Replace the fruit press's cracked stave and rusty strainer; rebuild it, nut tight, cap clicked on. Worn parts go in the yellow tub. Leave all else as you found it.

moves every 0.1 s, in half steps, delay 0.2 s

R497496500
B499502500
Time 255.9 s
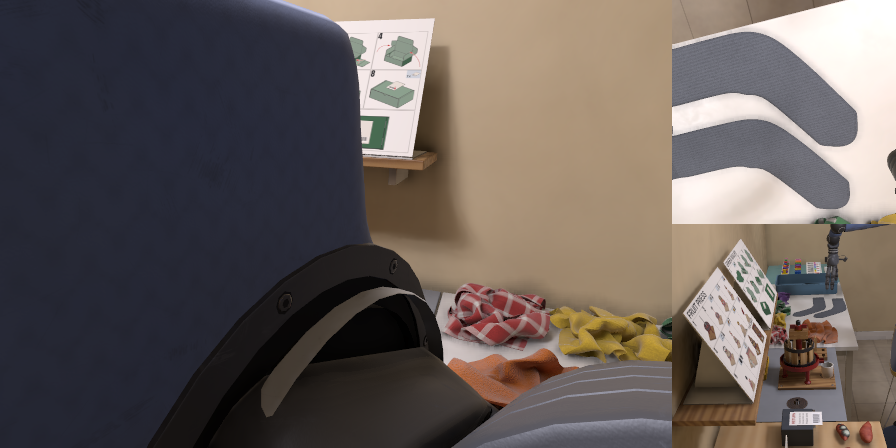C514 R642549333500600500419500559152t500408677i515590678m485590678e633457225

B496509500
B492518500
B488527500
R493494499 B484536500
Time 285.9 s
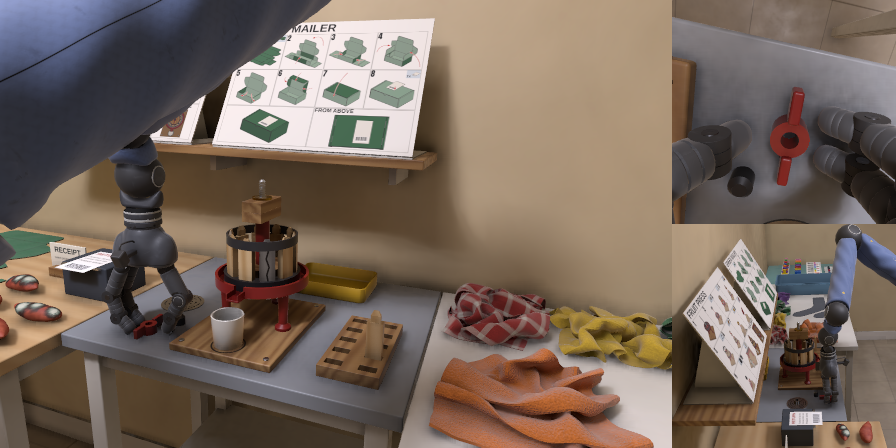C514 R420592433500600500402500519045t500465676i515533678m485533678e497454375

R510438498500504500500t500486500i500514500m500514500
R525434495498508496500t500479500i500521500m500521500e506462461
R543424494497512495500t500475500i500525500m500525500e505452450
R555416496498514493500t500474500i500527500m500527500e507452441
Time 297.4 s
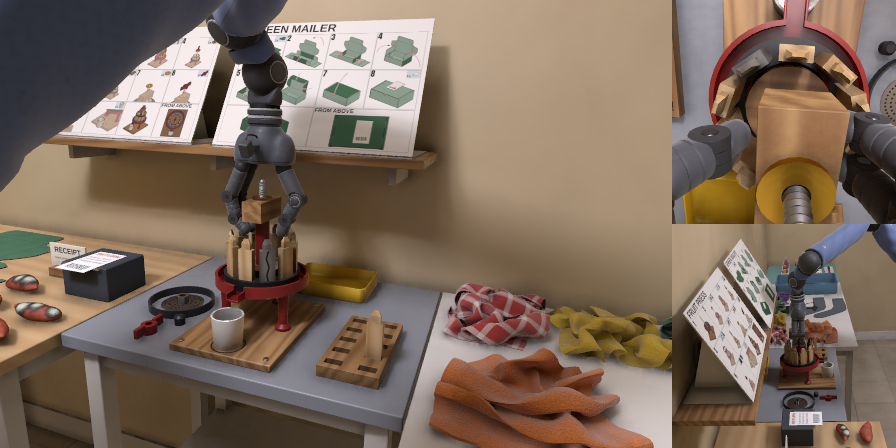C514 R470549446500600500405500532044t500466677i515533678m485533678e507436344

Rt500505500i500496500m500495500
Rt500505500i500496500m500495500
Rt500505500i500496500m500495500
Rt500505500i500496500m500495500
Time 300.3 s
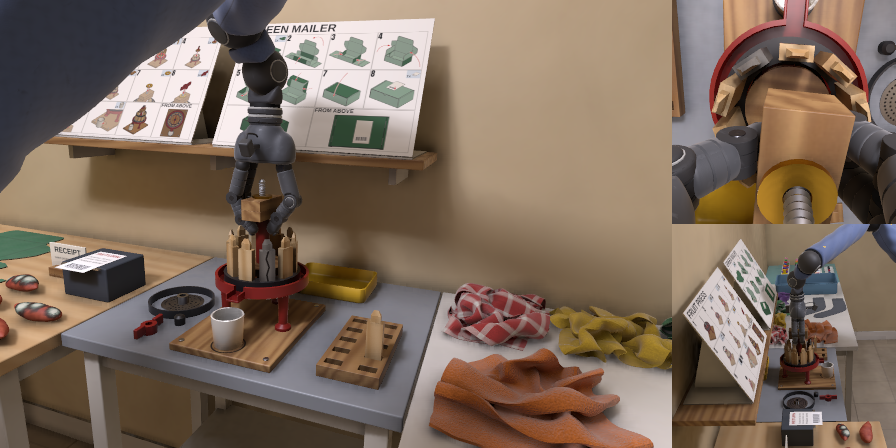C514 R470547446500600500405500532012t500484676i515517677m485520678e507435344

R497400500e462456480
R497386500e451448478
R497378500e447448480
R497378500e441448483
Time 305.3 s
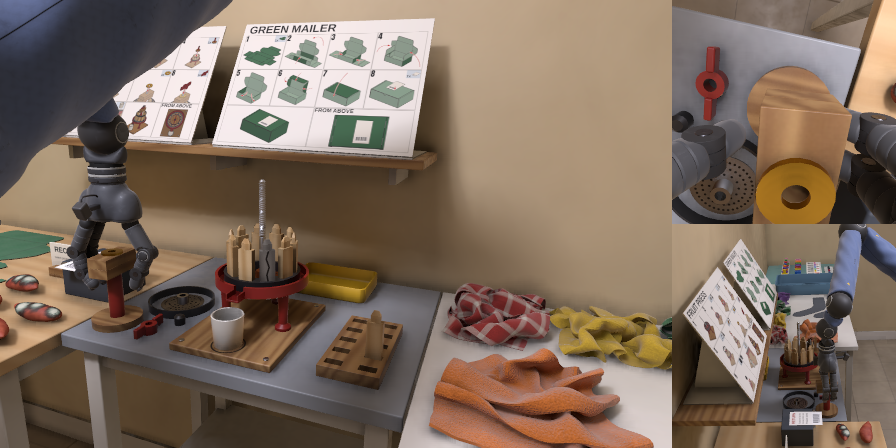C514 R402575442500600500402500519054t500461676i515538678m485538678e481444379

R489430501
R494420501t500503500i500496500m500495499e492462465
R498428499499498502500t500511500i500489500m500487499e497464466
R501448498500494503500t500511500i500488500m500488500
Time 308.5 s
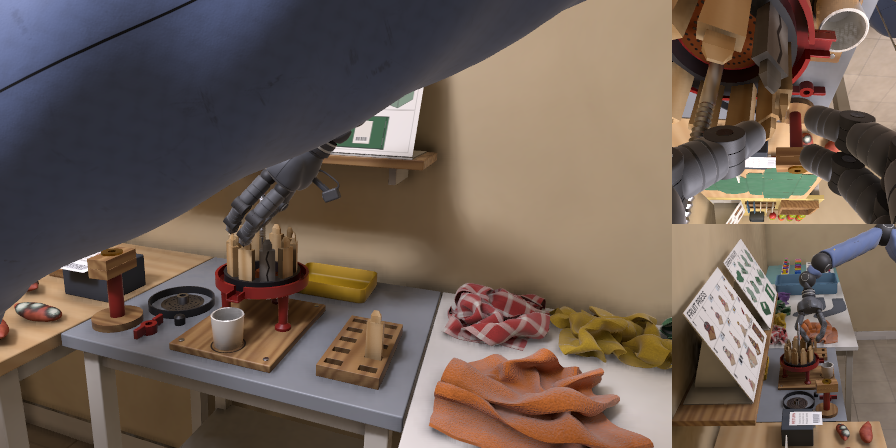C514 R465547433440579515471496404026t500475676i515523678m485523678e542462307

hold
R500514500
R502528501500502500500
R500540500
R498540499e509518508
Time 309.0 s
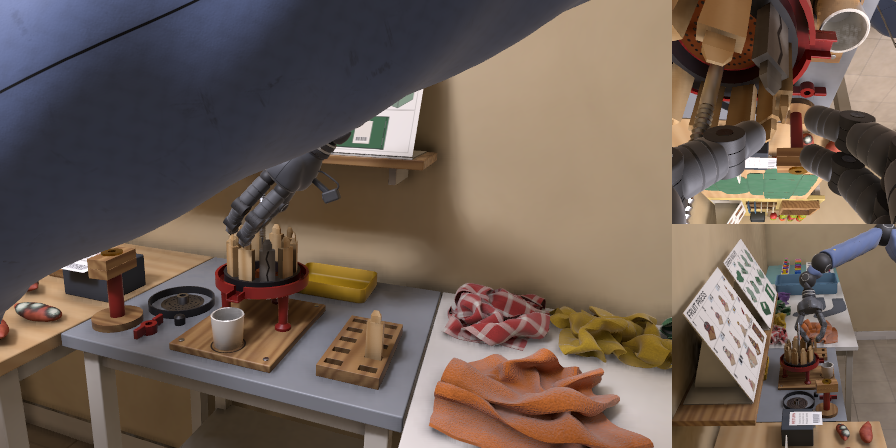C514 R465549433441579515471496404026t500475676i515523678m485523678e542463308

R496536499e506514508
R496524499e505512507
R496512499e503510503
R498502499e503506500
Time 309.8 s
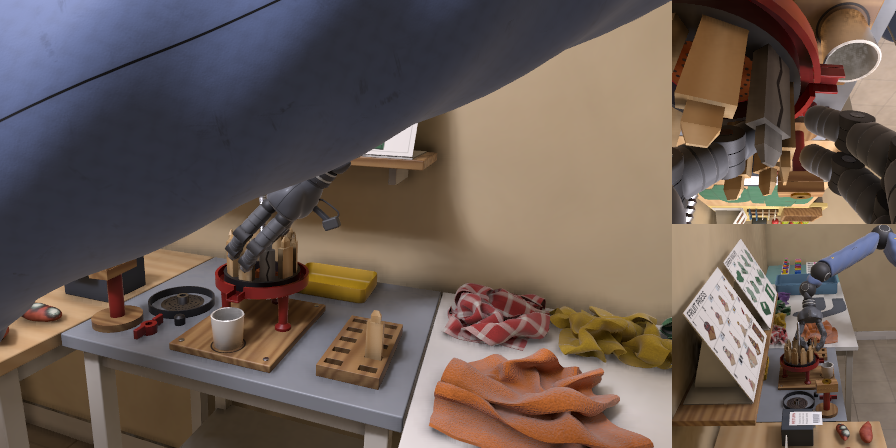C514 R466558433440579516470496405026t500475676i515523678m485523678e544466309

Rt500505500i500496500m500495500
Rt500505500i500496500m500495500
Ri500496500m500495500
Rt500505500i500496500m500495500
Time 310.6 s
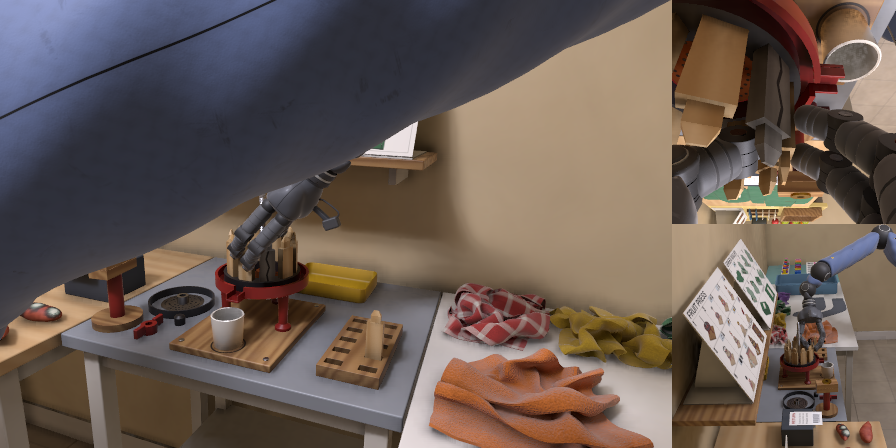C514 R466558433440579516470496405010t500483677i515515678m485516679e544466309

Rt500515493i500490496m500488495
hold
Rt500514494
Ri500490496
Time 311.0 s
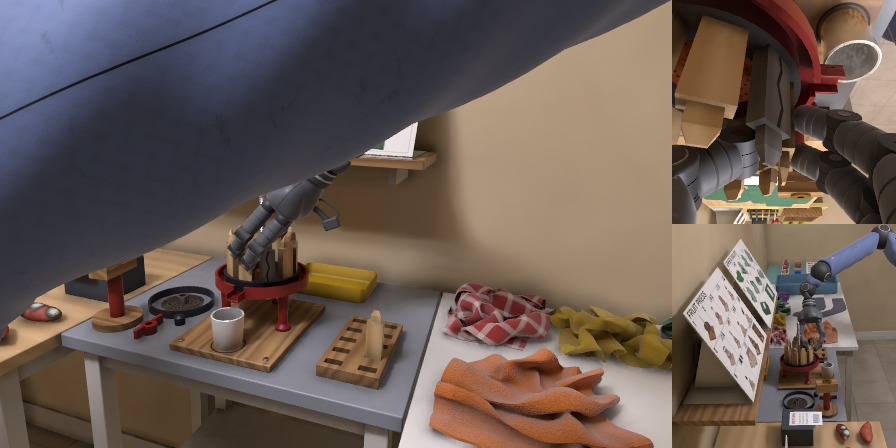C514 R466558433440579516470496405007t500485676i515515678m485514678e544466309

hold
hold
R497478500
R498458499
R499448492503500500500
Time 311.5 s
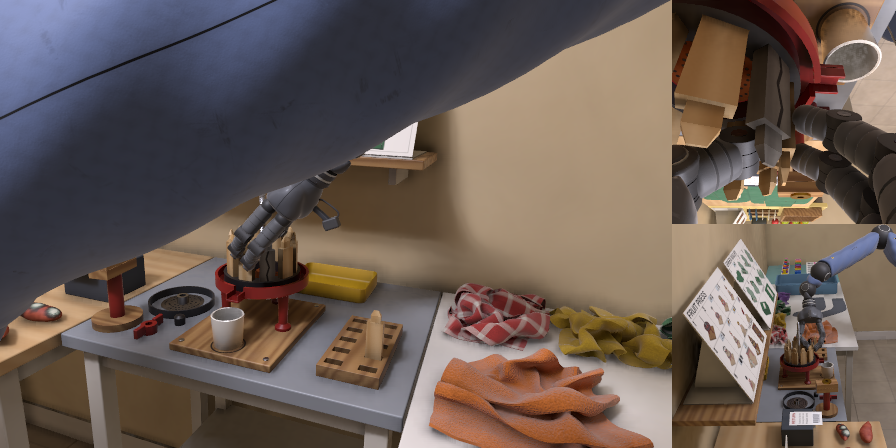C514 R466557433440579516470496405007t500485676i515515678m485514678e544466309

R502454481503498500500
R512466463506496499500e502492450
R521478452507496498500e506498435
R532494454e510508441
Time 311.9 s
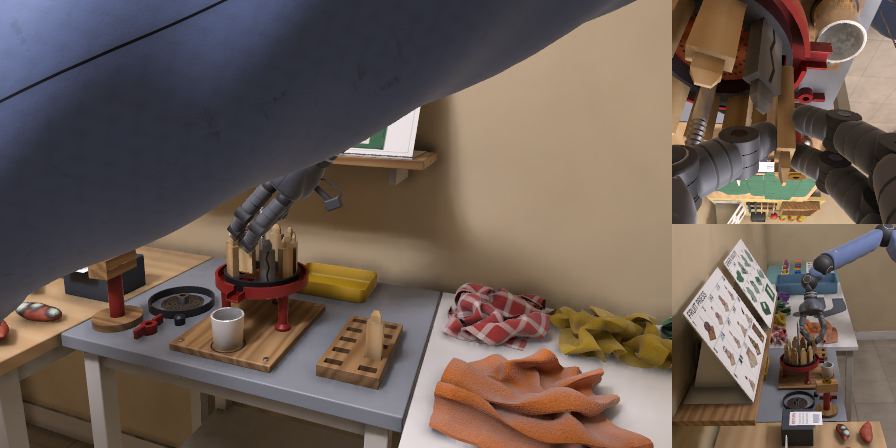C514 R467548429440578517471499404007t500485676i515515678m485514678e543463302

R545512467e510514459
R563532477e510518472
R577546478497500500500e511520478
R584552476494502501500e518536481
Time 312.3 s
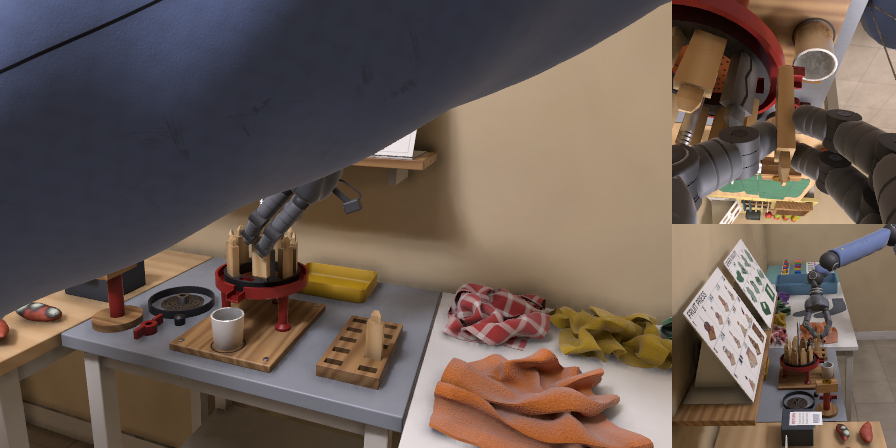C514 R477551422441578518472501404007t500485676i515515678m485514678e545465292

R588552474494502501500e522548482
R590552473e523556488
R586548475496500499500e520546488
R568540481e513530497
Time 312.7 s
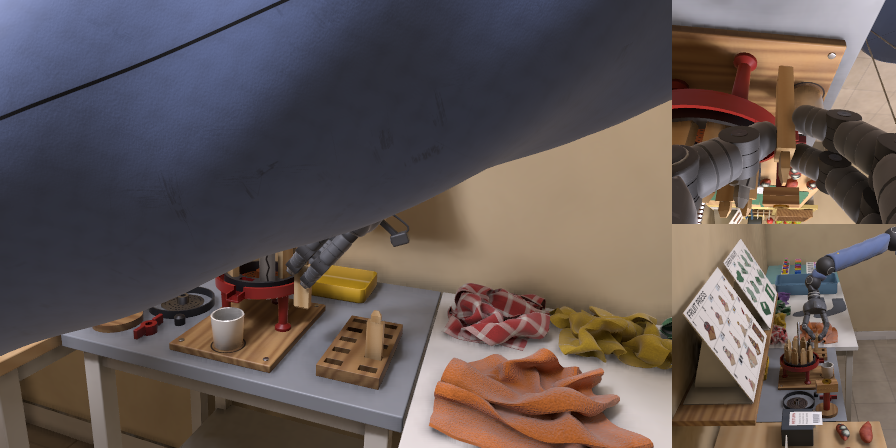C514 R496562416440578517471498404007t500485676i515515678m485514678e550475287

R548534485497500497500e507518501
R524534493e509526508
R507534498e514538509
R498522499e511530506
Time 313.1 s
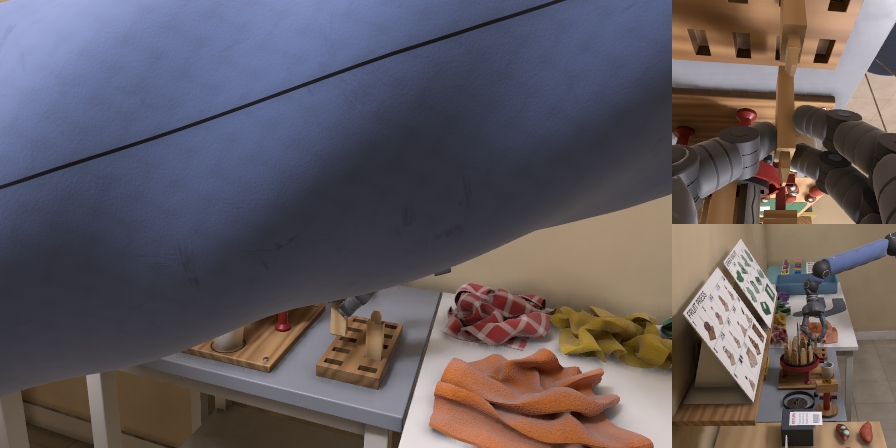C514 R508571413440578516471497404007t500485676i515515678m485514678e552480287

hold
hold
R497496500
hold
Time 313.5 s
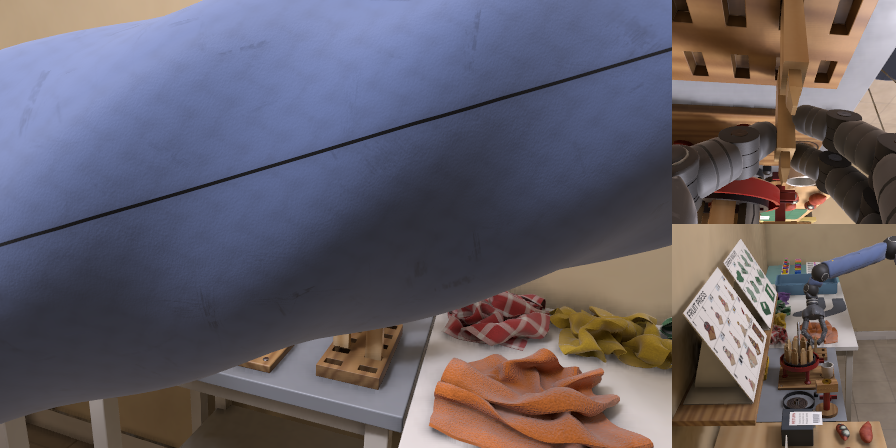C514 R508574413440579515471497404007t500485676i515515678m485514678e553484287

hold
R497500500500498500500
R496502502497496500500
R497504503497496500500
R497506503
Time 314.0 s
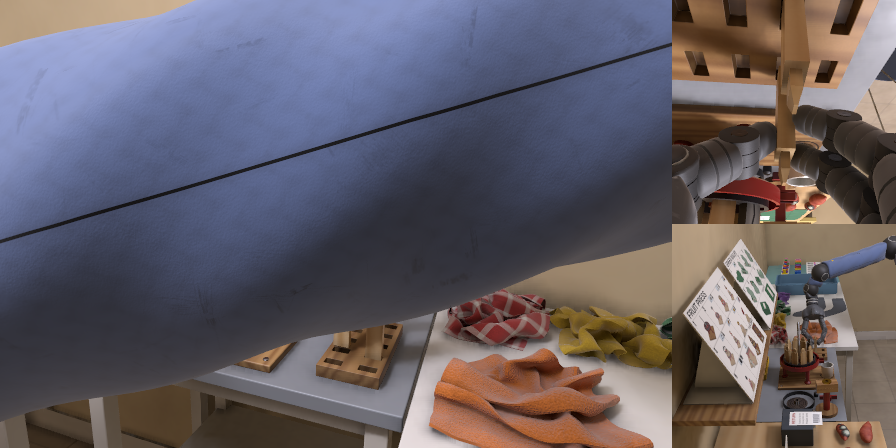C514 R508574413440579515472496404007t500485676i515515678m485514678e553484289

R497508500
R498506499
R498506499
R497506500
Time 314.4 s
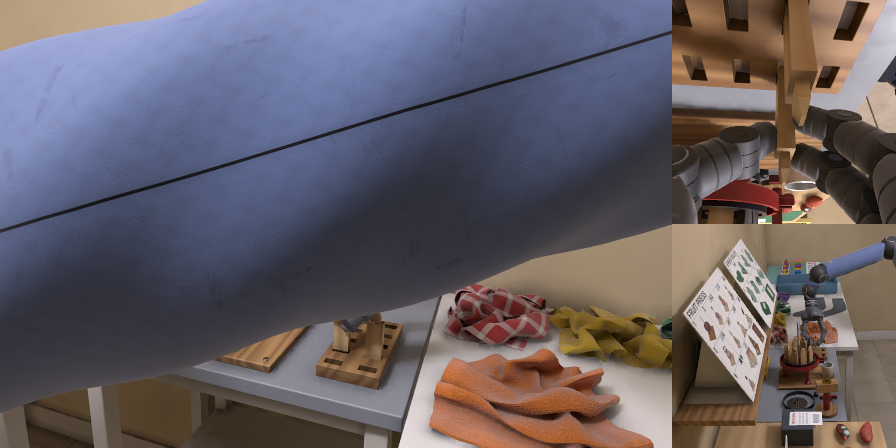C514 R508576414440579513473495404007t500485676i515515678m485514678e553484290

R496508499
R497508500
R497506500t500507497i500495498m500494498
Rt500499500i500499500m500499500
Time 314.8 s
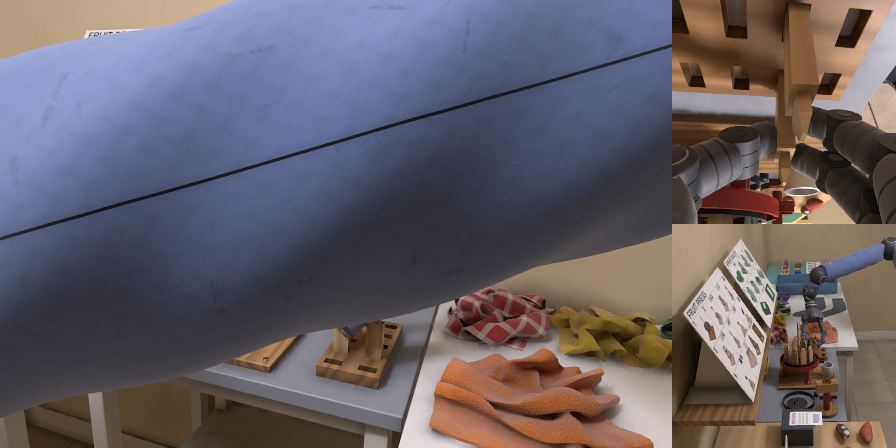C514 R508578414440579513473495404007t500485676i515515678m485514678e553485290

Rt500498500i500501500m500502500
Rt500498500i500503500m500503500
Rt500497500i500504500m500504500
Rt500493500i500508500m500508500
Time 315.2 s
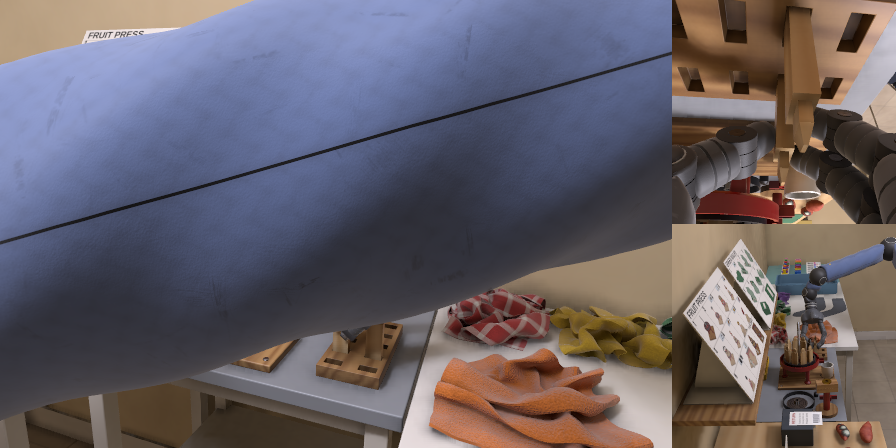C514 R508579414440579513473495404011t500483676i515516678m485515678e554485290

Ri500506500
hold
Rt500498500
hold
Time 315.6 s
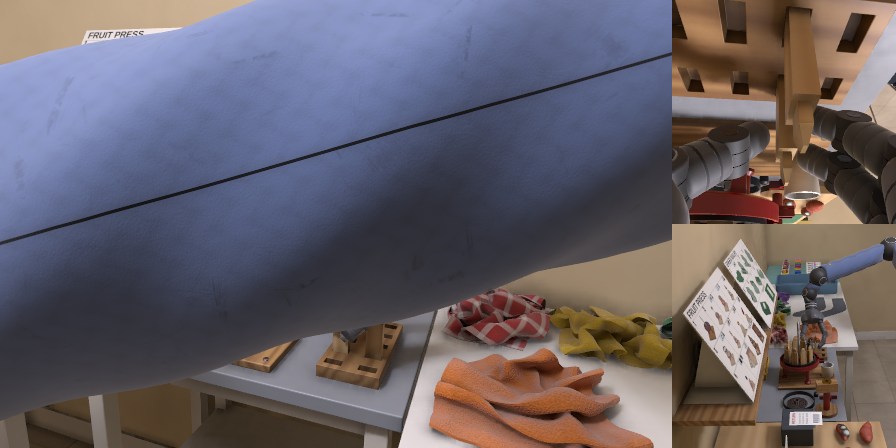C514 R508579414440579513473495404024t500476676i515523678m485523678e554485290

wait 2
R498476499
R498454499
R496444499501498496500
R493448502502496491500
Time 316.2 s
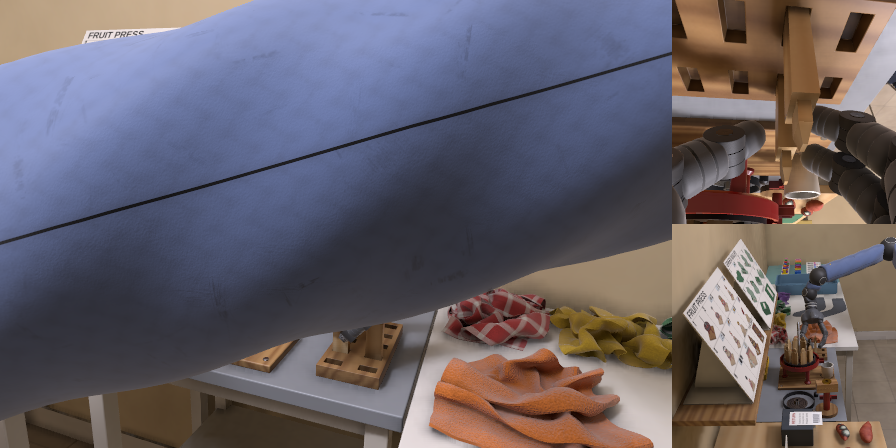C514 R508576414440579513473495404026t500475676i515523678m485524678e553484289

R486458504504494483500e484458507
R478468508506492474500e479448513
R466470510507490467500
R457470514505490463500
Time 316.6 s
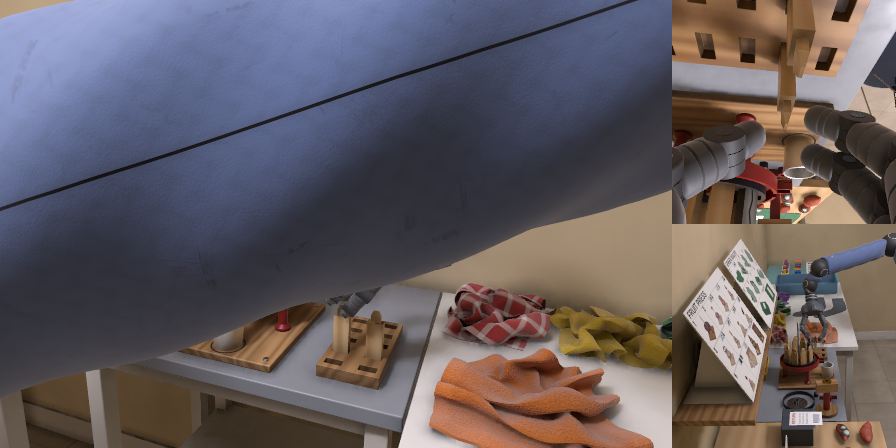C514 R507567414446583513476500403026t500475676i515523678m485524678e550475290

R457468514506488461500
R457468514506488461500
R460470511503488461500
R459470513502488463500
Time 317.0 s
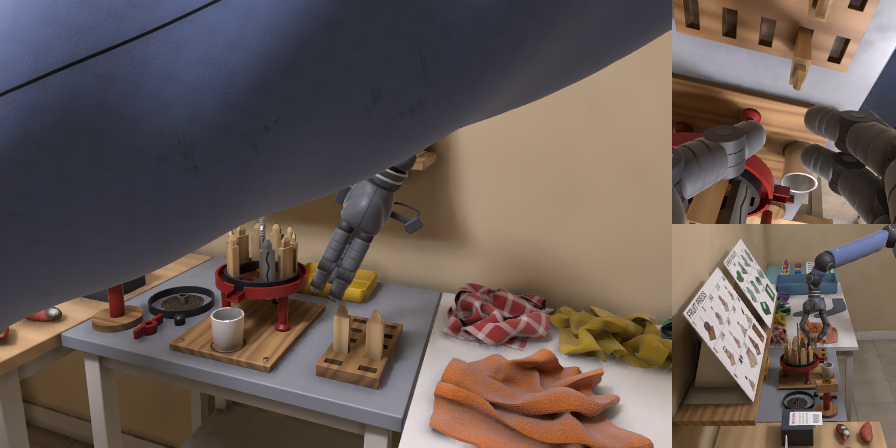C514 R499562417469594515485510402026t500475676i515523678m485524678e543462296

R459468515502488463500e445426551
R459468515502488463500
R459470515500486462500
R457470514499486460500
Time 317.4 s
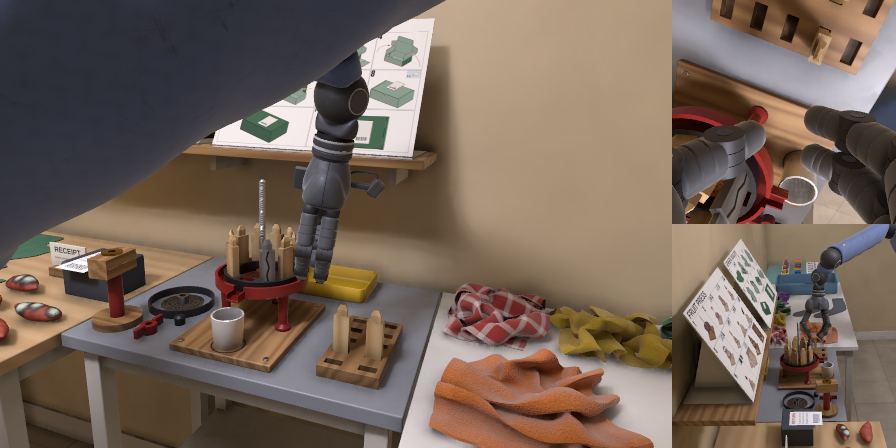C514 R492556420493599515497515401026t500475676i515523678m485524678e532446307

R457470511498488462500
R457472509498488462500
R457474511498488462500e407434569
R456476516495488462500
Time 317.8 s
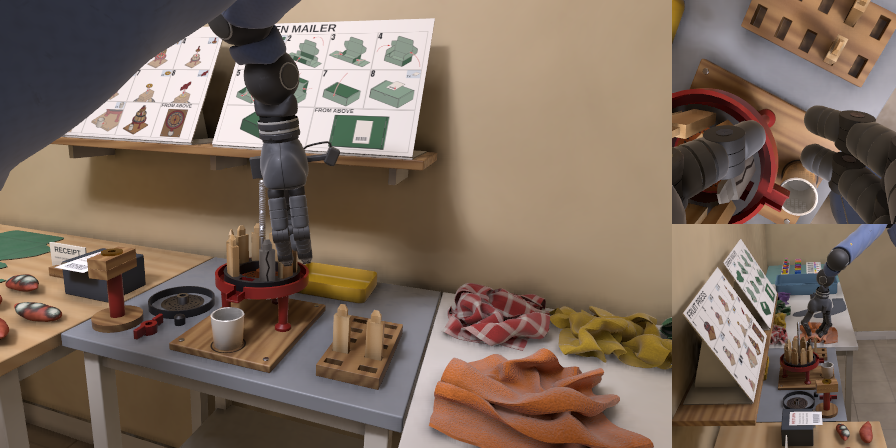C514 R484550423519597516510514401026t500475676i515523678m485524678e515432320

R457474527495488462500
R460478537492488462500
R464484538491490464500
R469494534493494468500e391478586
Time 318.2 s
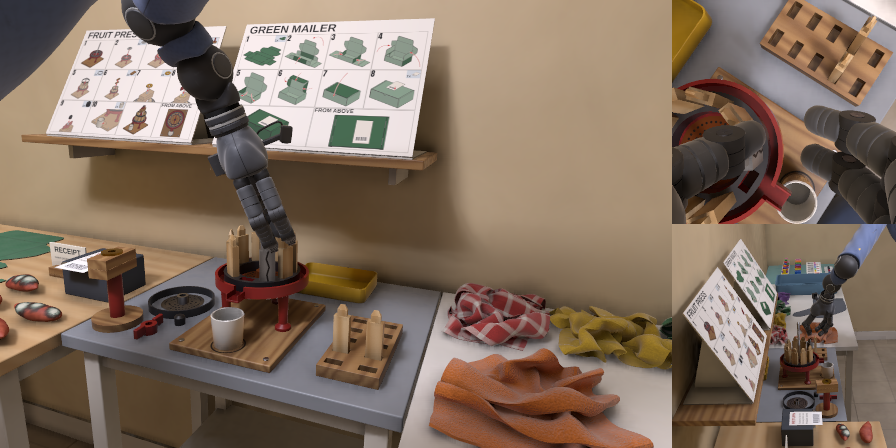C514 R477545427543589516522507403026t500475676i515523678m485524678e493420337

R481508520496496476500e415486562
R491518508497498487500e444492540
R498514499499498494500e475498518
hold
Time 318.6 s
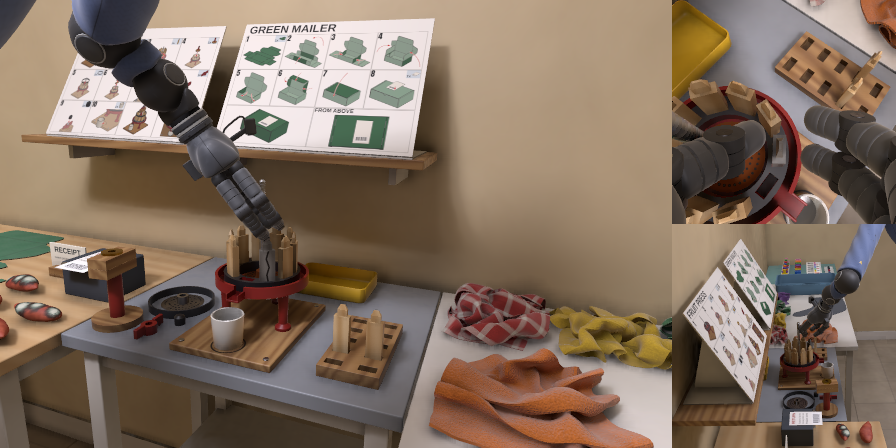C514 R472546433559580514526497404026t500475676i515523678m485524678e474416350

hold
hold
R492512501e480496509
R490528500e462492515
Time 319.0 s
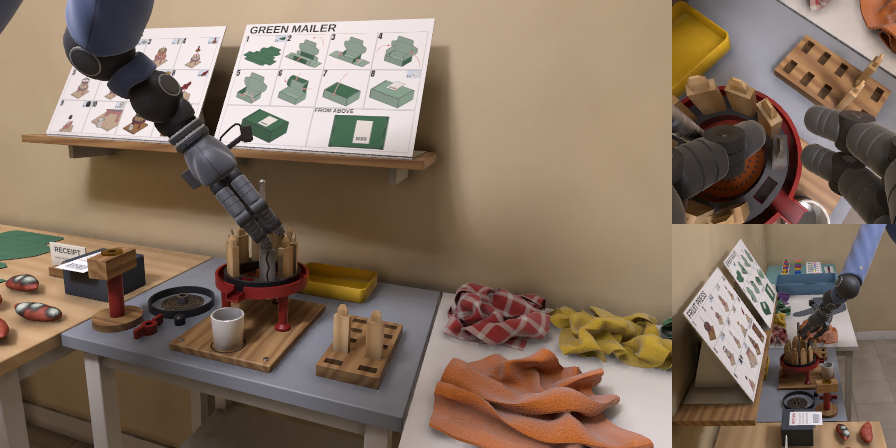C514 R472547433560579514527497404026t500475676i515523678m485524678e473416350

R490538500e473502524
R496540499e496516527
R500536500
R498528499
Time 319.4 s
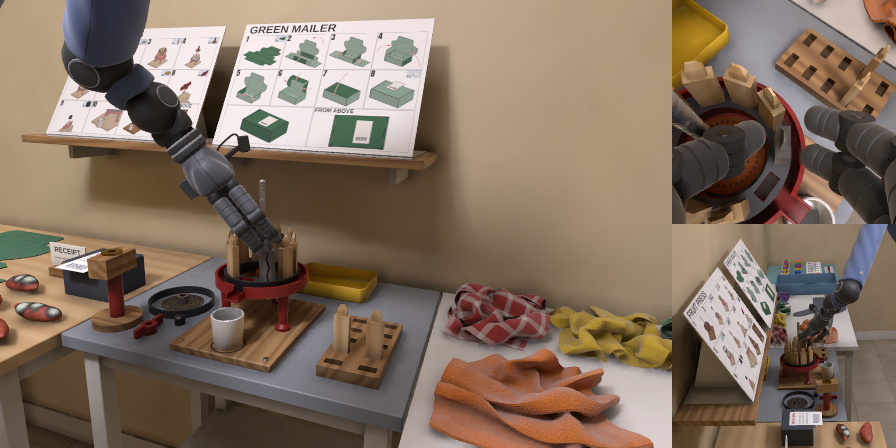C514 R471553433560579514527496404026t500475676i515523678m485524678e467416354

R496514499
hold
hold
Rt500504500i500497500m500495500
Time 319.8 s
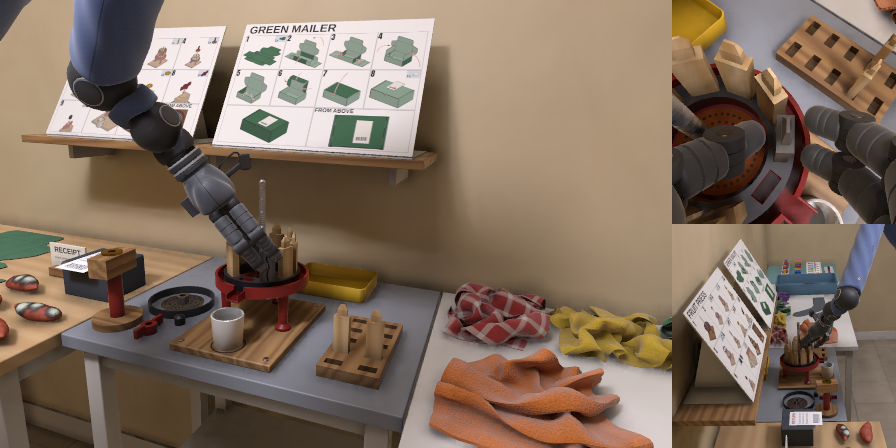C514 R471559433560579514527497404026t500475676i515523678m485524678e468418357

Ri500496500
Rt500505500i500496500m500495500
Rt500505500i500496500m500495500
Rt500504500i500496500m500495500
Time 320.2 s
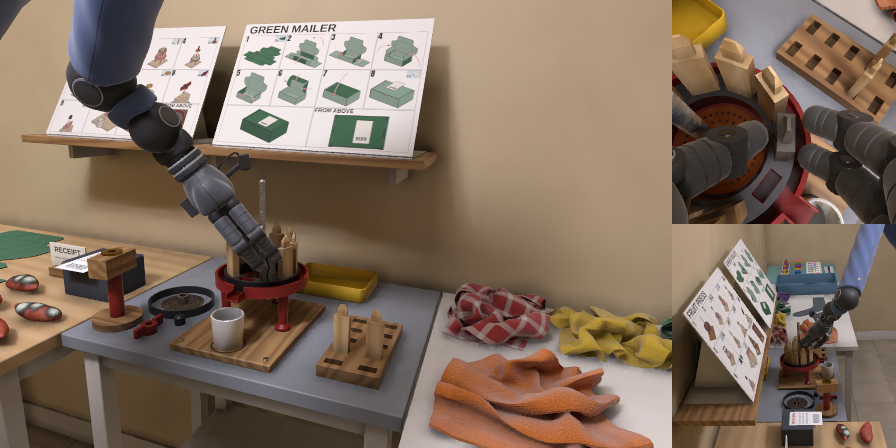C514 R471558433560579514527497404019t500479676i515521678m485520678e468418357

Rt500504500i500496500m500495500
Rt500504500i500496500m500494500
Rt500499500i500496500m500499499
Rt500501500i500501500m500498499
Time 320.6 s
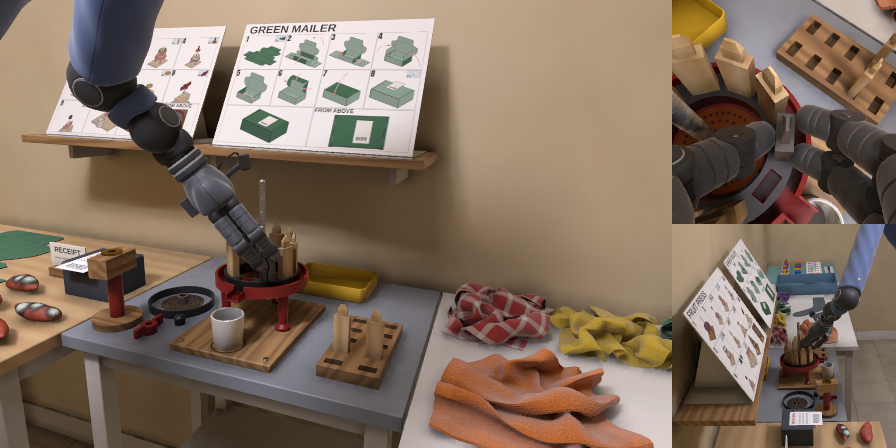C514 R471558433560579514527497404010t500483677i515516678m485515679e468418357

Rt500506498i500497499m500494498
Rt500513495i500494497m500490497
Rt500515493i500489496m500487495
Rt500514494
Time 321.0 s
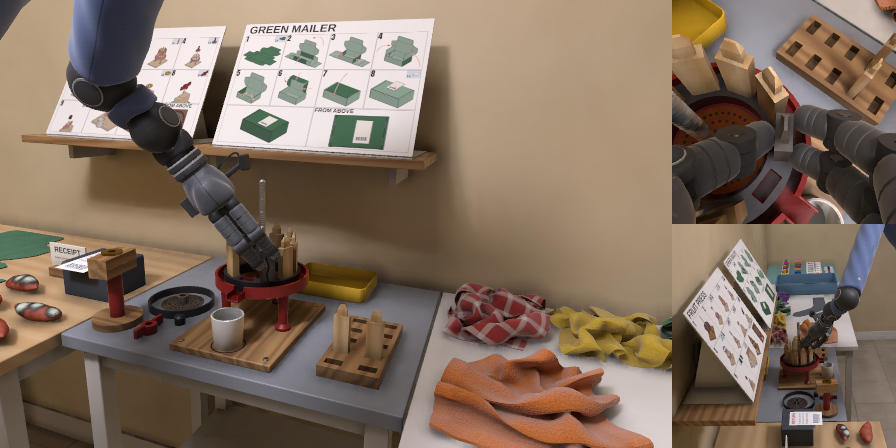C514 R471558433560579514527497404009t500484677i515515678m485514678e468418357

Rm500487495
hold
hold
R497476500
R497458500
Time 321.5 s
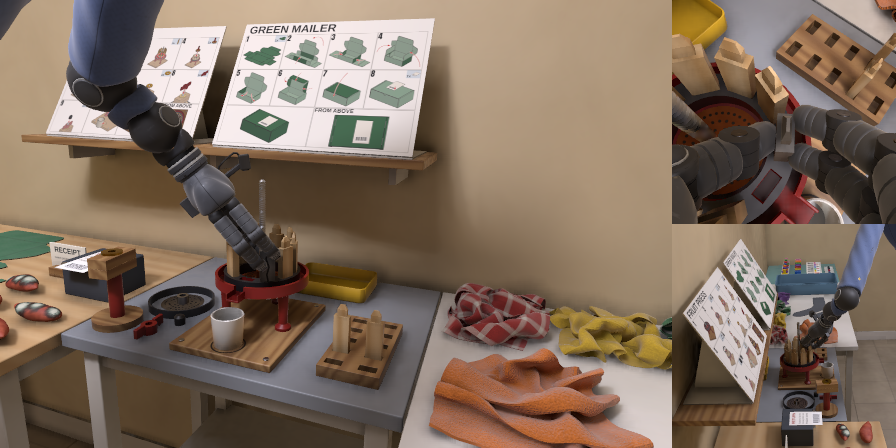C514 R471559433560579514527497404007t500485676i515515677m485514678e468418357

R497452497509504502500
R497460495516510506500
R496464492524516509500e527486452
R496462489528518510500e532486446
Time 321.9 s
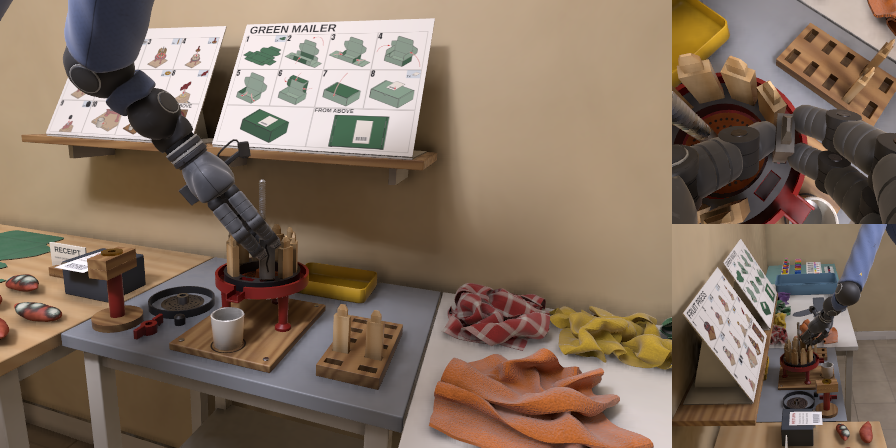C514 R471551432559579516525501403007t500485676i515515678m485514678e470414350

R496460486531520513500e537488442
R499462489530520514500e541492443
R504466495527522514500
R507470504526522516500
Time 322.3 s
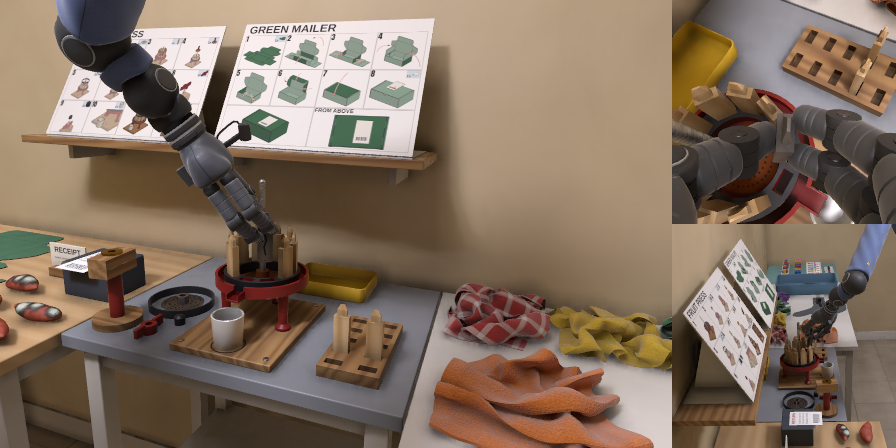C514 R471544430555580524511522403007t500485676i515515678m485514678e476411338

R513474513527522517500
R519476521527522517500
R524482530526522516500
R529486537524524517500e543522486
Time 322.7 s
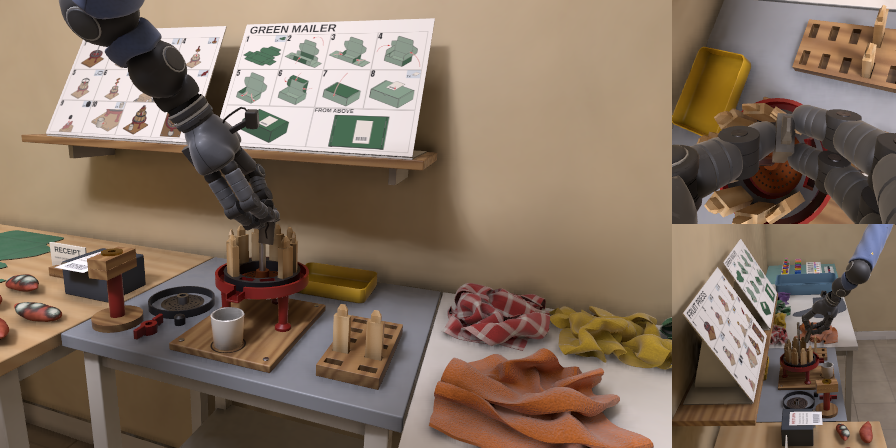C514 R473538432550581532492541409007t500485676i515515678m485514678e486413330

R533492542524524517500e544526490
R534496544524522517500e550530492
R538502542523522519500e555536496
R541506541523524519500e557538497
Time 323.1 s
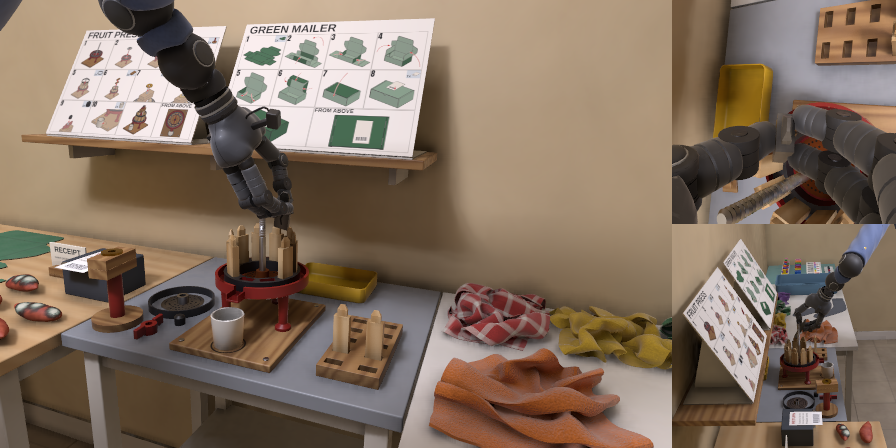C514 R480536440545581538471553421007t500485676i515515678m485514678e495418328

R539512540523524519500e555542499
R539518537522524521500e555544499
R539522535522524521500e558548499
R539526532522524521500e559550497
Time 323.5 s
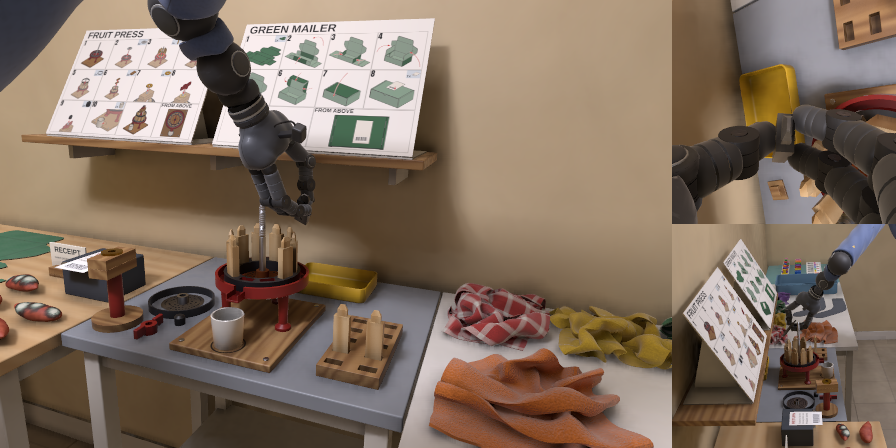C514 R489538449540581543450559436007t500485676i515515678m485514678e505425328

R536532529521522522500e557552497
R533534529521522522500e554552498
R530536527521524522500e552554499
R526536529521524522500e550556502
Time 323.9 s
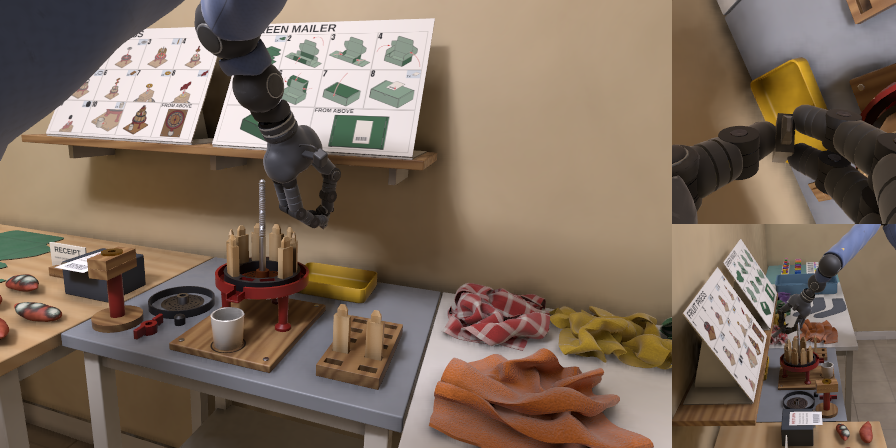C514 R497545457535581548431556455007t500485676i515515678m485514678e515435328

R521536531519524524500e547556502
R520536532519524524500e543556504
R516538534519524524500e541556507
R515538535519522524500e539558509
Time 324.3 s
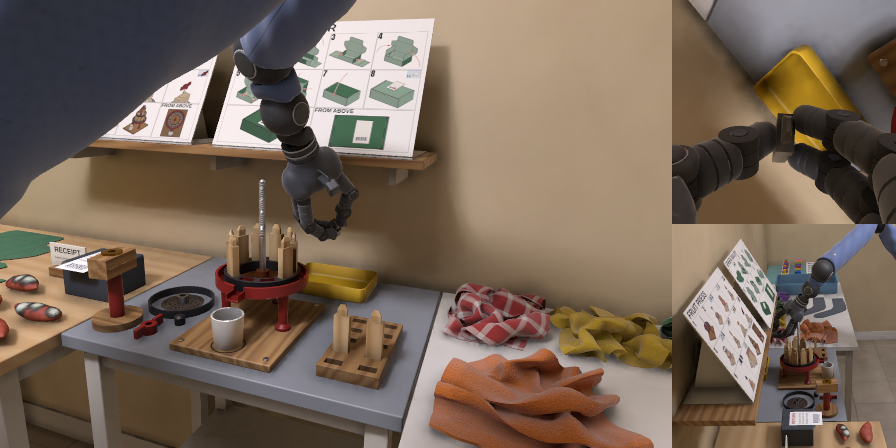C514 R503553463530579553415548476007t500485676i515515678m485514678e524445329

R514538537519522524500
R512540539518522525500
R513540541518522525500
R514540540518522525500
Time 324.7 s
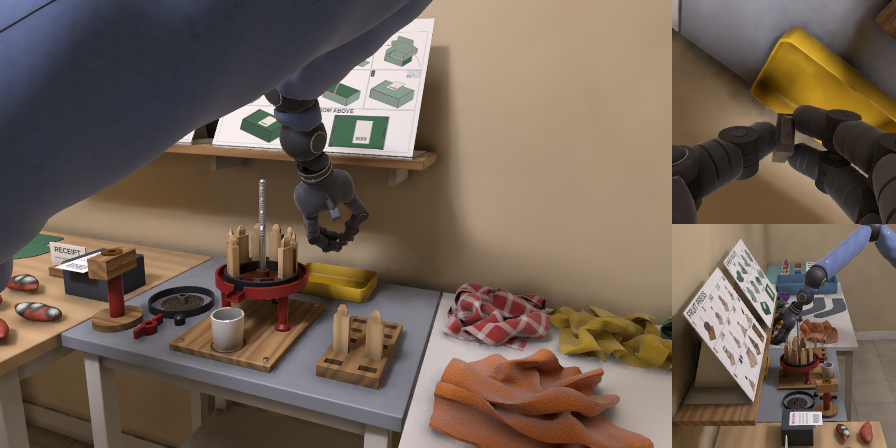C514 R506562471526577558406533497007t500485676i515515678m485514678e531456332

R514540537518522525500e530560511
R510538534517522527500
R506536528515520525500
R505534519514518524500
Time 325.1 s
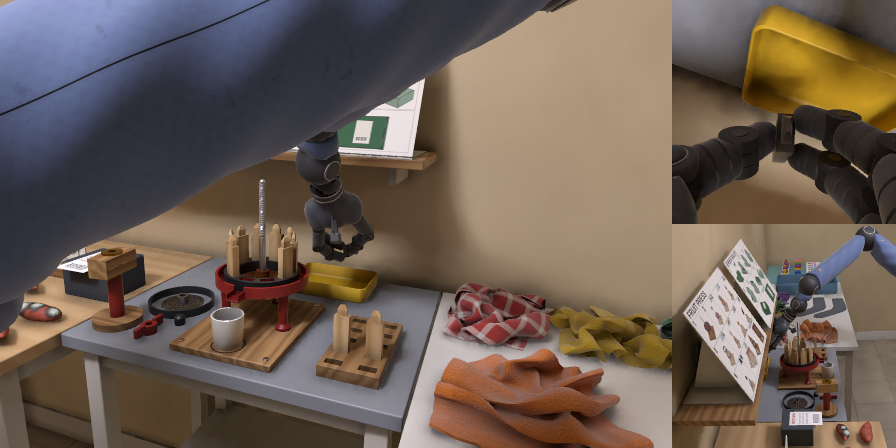C514 R509571480521574563402514516007t500485676i515515678m485514678e537468335

R502530510510514516500
R500524503506508508500
R494512501505502504500
hold
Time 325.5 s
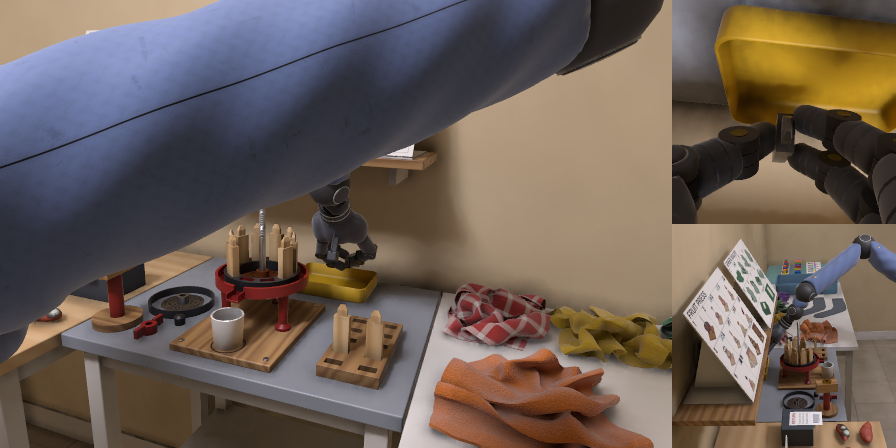C514 R511578484518573566404498529007t500485676i515515678m485514678e541477335

hold
hold
hold
R499512504
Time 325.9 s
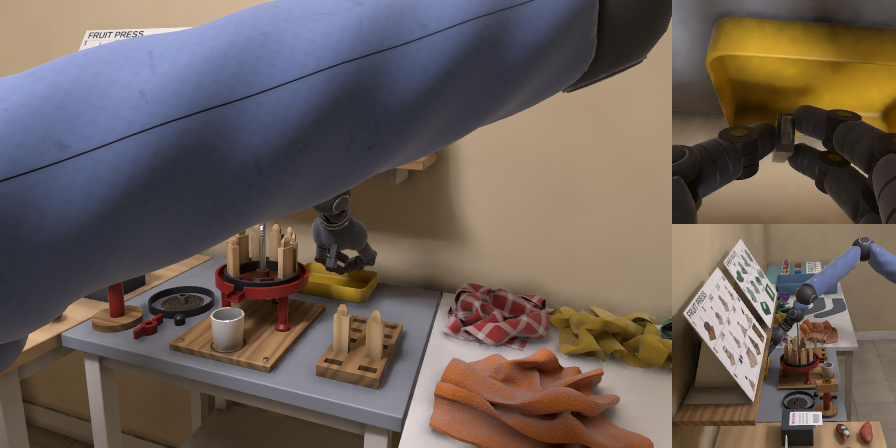C514 R510579484518572567404496529007t500485676i515515678m485514678e541478335

R501526508e500516516
R501538508
R499536504
R498530499
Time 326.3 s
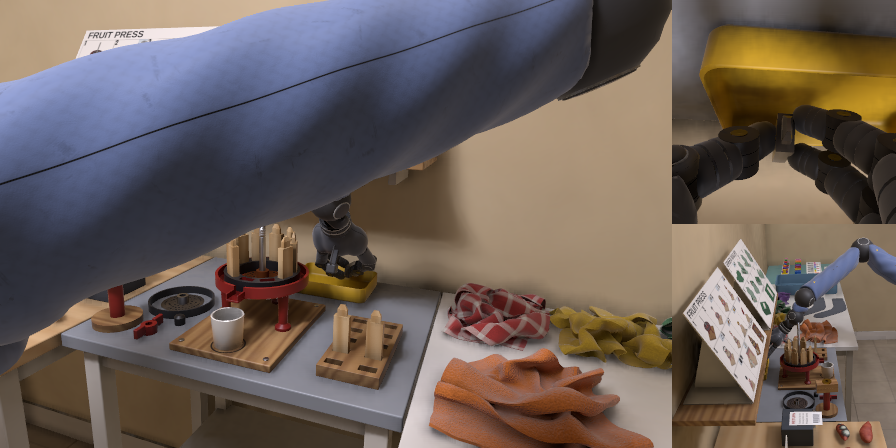C514 R511584485518572567404496529007t500485676i515515678m485514678e541480337

R497520497t500510496i500492497m500491496
R496508499t500503499i500497499m500497499
R497502500t500499500i500501500m500501500
Rt500498500i500503500m500502500
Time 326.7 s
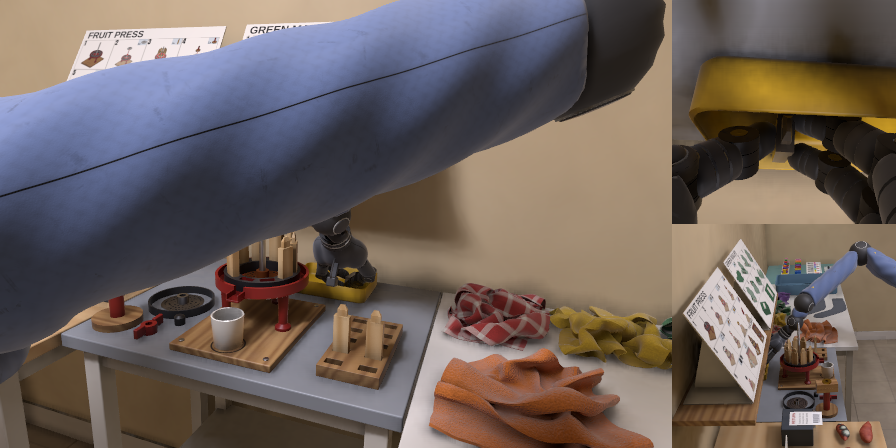C514 R511589485518572568404496529007t500484676i515514677m485514678e542483338

Rt500497500i500504501m500503500
Rt500497500i500506501m500504500
Rt500491500i500513501m500510500
Ri500515501
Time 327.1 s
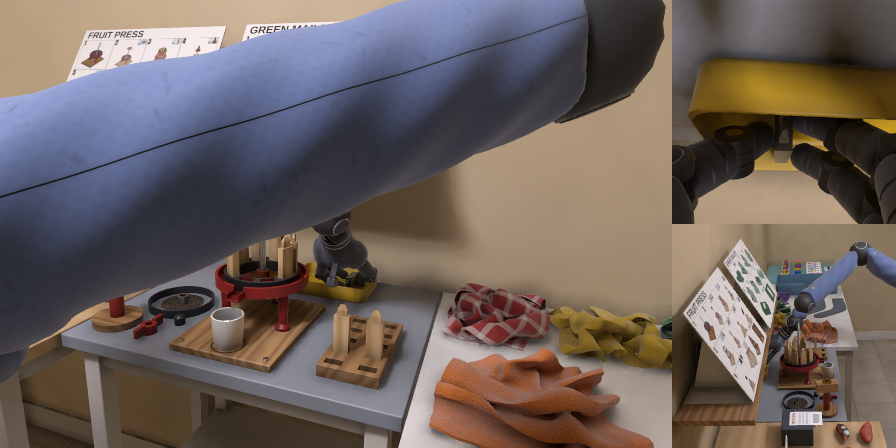C514 R511589485518572568404496529013t500481677i515515677m485517678e542484338

Ri500515502
Ri500511502
Rt500498500i500508501
Rt500498500
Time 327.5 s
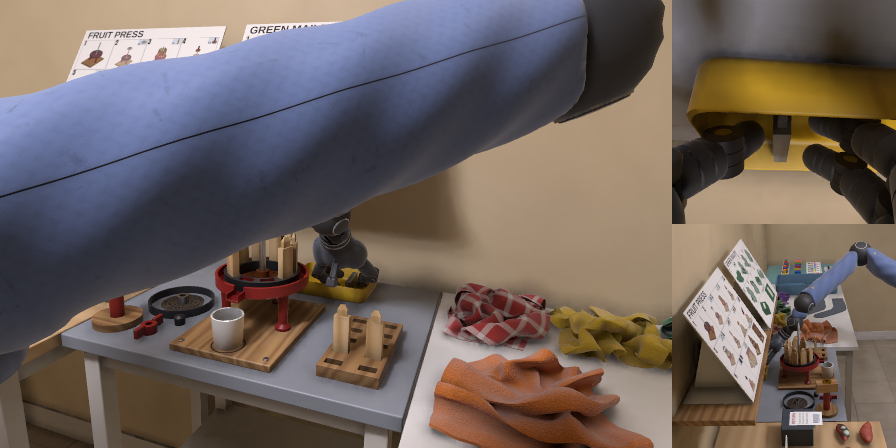C514 R511589485518572568404496529031t500474676i515529678m485526679e542484338

Ri500504501
Ri500501501
Ri500497500
R497496497t500499500i500496500
R496480492i500495500
R494454485t500502500i500495500m500498499e497476485
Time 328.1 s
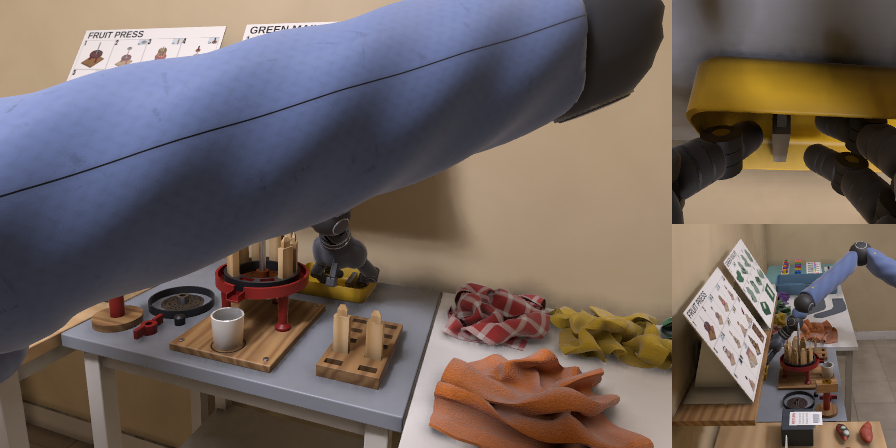C514 R511589485517572568404496529032t500473676i515530678m485526679e542484338

R487424479497504503500i500495500e491454477
R474406471494506508500t500504499i500498499m500495499e488444474
R462400464493508512500t500501500i500498500m500499500e483444476
R452398461493510512500t500503499i500497499m500497499e482440475
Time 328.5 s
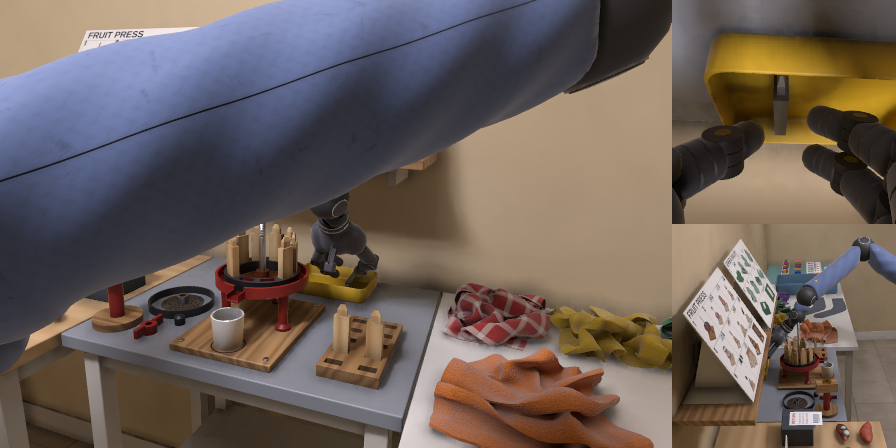C514 R508576481517573566405494531026t500475676i515524678m485524678e541475333

R442404457493510512500t500499501i500499501m500501501e475440480
R436406458491510511500
R432410457492510509500i500501501
R429410460494512508500e468440489
